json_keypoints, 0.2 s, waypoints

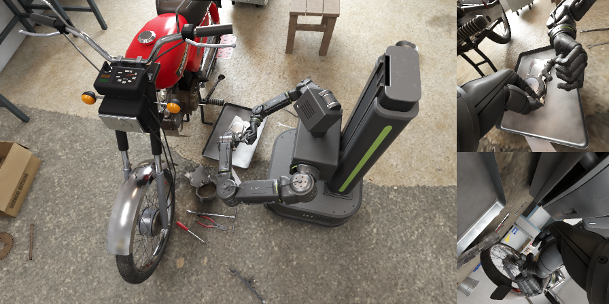R 395 -143 147, 70 71 -5, -72 70 0, 8, tips 14 25 90, 15 54 92, 5 36 63, -8 34 56, -18 33 50. L 430 -111 156, -26 -2 -97, -42 90 9, 0, tips 13 -31 104, 13 -47 105, 5 -38 54, -8 -35 49, -18 -34 44. Base. Camera 175 650 1551, 18 -44 -88, -97 -24 -7
{"right": {"points": [311.7, -228.4, 153.0, 405.3, -152.2, 147.5, 385.6, -132.9, 147.5], "thumb": [14.4, 25.0, 90.3], "index": [14.7, 54.0, 91.8], "middle": [5.1, 36.3, 62.6], "ring": [-8.1, 33.7, 55.5], "little": [-17.9, 32.8, 49.9]}, "left": {"points": [460.8, -109.2, 271.7, 425.9, -102.3, 156.6, 434.4, -120.3, 154.7], "thumb": [12.6, -31.0, 104.2], "index": [13.5, -47.4, 105.1], "middle": [5.4, -37.9, 53.8], "ring": [-8.4, -35.2, 48.6], "little": [-18.0, -34.3, 43.6]}, "base": [0.0, 0.0, 0.000]}

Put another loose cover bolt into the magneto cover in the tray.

{"right": {"points": [298.0, -242.1, 160.0, 391.5, -165.7, 154.8, 371.5, -146.4, 154.8], "thumb": [14.4, 24.7, 90.3], "middle": [5.0, 36.3, 62.7], "ring": [-8.2, 33.7, 55.0], "little": [-17.6, 32.8, 49.9]}, "left": {"points": [460.9, -109.2, 271.7, 426.0, -102.3, 156.7, 434.4, -120.4, 154.8], "thumb": [13.4, -38.6, 101.6], "index": [14.7, -39.8, 102.5], "middle": [5.4, -37.9, 53.7], "ring": [-8.7, -34.6, 49.3], "little": [-17.1, -34.3, 44.2]}}
